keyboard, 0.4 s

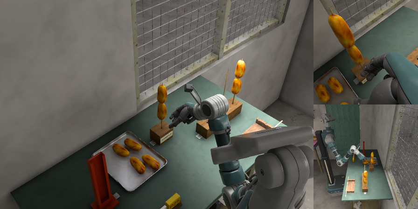R 61 888 894, -70 71 -7, 18 27 95, 41, tips 15 18 125, 24 75 126, 7 74 126, -10 40 66, -21 39 60. Base. Camera 1930, 0 67 74, 100 0 0

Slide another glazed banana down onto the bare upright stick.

> a80 f45 k3 e5 l13 x1
